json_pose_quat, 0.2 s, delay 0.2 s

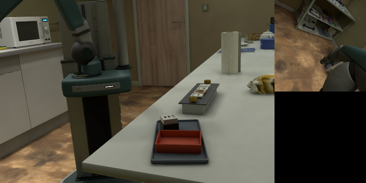R 265 -460 135, 1 0 -100, 37 -93 0, 96, tips 15 -12 123, 21 106 124, 4 106 125. Base. Camera 1328 186 318, -97 3 -24, 5 100 -8
{"arm": {"position": [0.265, -0.460, 0.135], "rotation": [0.001, -0.982, -0.188, -0.005], "gripper": 0.096, "thumb": [0.015, -0.012, 0.123], "index": [0.021, 0.106, 0.124], "middle": [0.004, 0.106, 0.125]}, "base": [0.000, 0.000, 0.000]}

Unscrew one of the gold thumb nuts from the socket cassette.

{"arm": {"position": [0.267, -0.459, 0.134]}, "base": [0.000, 0.000, 0.144]}
